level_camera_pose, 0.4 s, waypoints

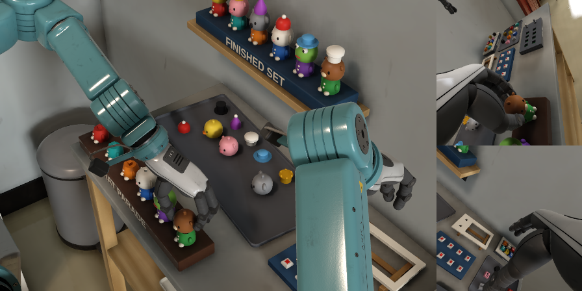R 187 582 518, 0 100 0, 82 0 57, 96, tips 15 -12 123, 21 106 124, 4 106 125. L -57 747 661, 0 100 -1, -95 1 32, 32, tips 15 -22 124, 23 -70 125, 6 -68 125. Base. Camera 832, 0 66 75, 100 0 0
R547645379500600500582500557096t500500500i500500500m500500500 L486687415500600499405501532032t500500500i500500500m500500500 B500500500

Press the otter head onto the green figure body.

L486689415500600499405501532016t503462486i498520494m500516494
